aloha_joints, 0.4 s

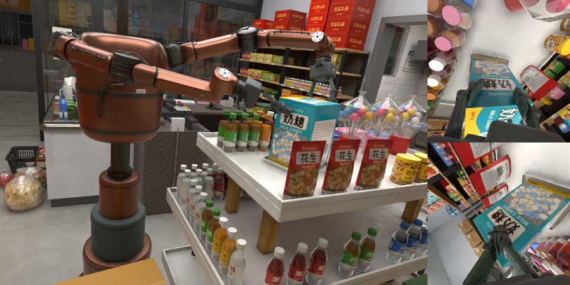R joints 93 -13 -81 45 36 -14 -11, 616 518 1414, 43 85 -29, -44 -9 -89, 0. L joints 107 90 -119 51 137 -75 78, 554 746 1424, 38 -18 -91, 90 30 32, 82. Torso joints 691. Camera 1469 -173 1585, -86 41 -30, 40 91 12
[1.867, 1.567, -2.081, 0.884, 2.396, -1.303, 1.367, 0.59, 1.625, -0.228, -1.408, 0.792, 0.623, -0.248, -0.199, 0.00, 0.691]

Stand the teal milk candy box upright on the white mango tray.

[1.863, 1.561, -2.067, 0.893, 2.413, -1.314, 1.343, 0.58, 1.630, -0.254, -1.412, 0.762, 0.638, -0.222, -0.206, 0.00, 0.691]
